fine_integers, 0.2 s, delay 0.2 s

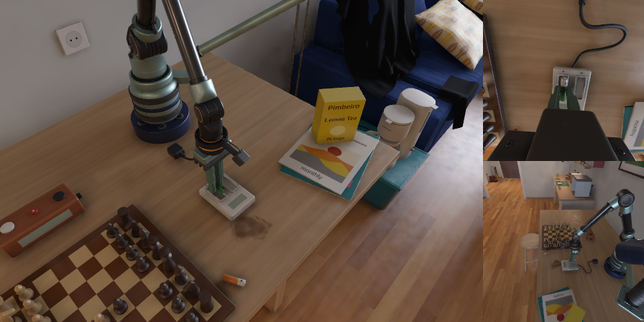R 289 180 53, -1 -1 -100, -70 71 0, 12. Camera 822 240 710, -68 0 -73, 2 100 -1
28864,17988,5264,11857,-28975,29,1235

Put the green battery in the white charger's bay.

29228,17895,4707,11892,-28961,17,0
